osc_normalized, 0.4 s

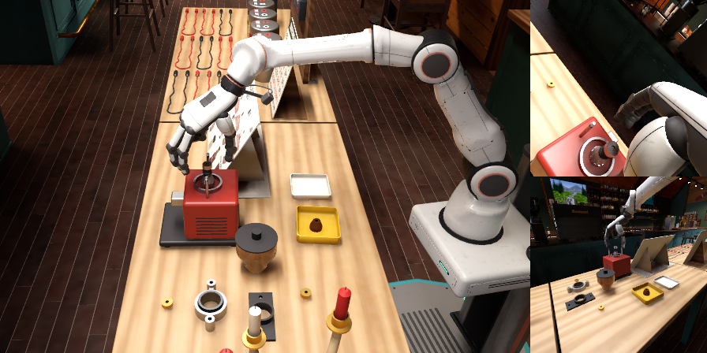R 761 -177 1008, 1 -1 -100, 98 22 1, 101, tips 22 5 177, 33 126 178, 9 129 178, -14 57 94, -30 55 85. Base. Camera 884 919 1780, -20 -78 -60, -97 22 4

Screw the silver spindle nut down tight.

[-0.001, 0.002, -0.014, 0.000, 0.000, 0.000, -0.01, 0.000, 0.082, -0.001, 0.000, -0.092, 0.000, 0.000, -0.095, 0.000, 0.000, 0.000, 0.000, 0.000, 0.000, 0.000, 0.000, 0.000, 0.000]
